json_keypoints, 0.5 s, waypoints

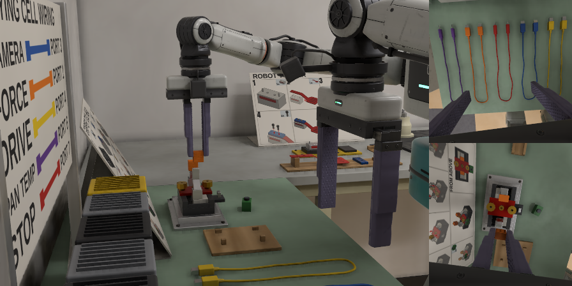R 555 -236 165, 0 1 -100, -100 -8 0, 23. L 373 240 181, 0 0 -100, 17 -99 0, 128. Base. Camera 596 852 420, -7 -97 -21, -100 8 -2
{"right": {"points": [554.9, -236.7, 285.0, 575.8, -233.9, 165.0, 533.4, -237.5, 165.1]}, "left": {"points": [372.7, 240.2, 301.0, 385.6, 166.9, 181.2, 360.4, 312.8, 180.8]}, "base": [0.0, 0.0, 0.000]}

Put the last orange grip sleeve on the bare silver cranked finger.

{"right": {"points": [559.9, -250.3, 274.4, 574.9, -249.1, 154.4, 544.5, -251.7, 154.4]}, "left": {"points": [373.1, 239.1, 300.8, 384.5, 166.4, 180.5, 361.2, 312.6, 181.1]}, "base": [-0.4, 0.0, 0.000]}
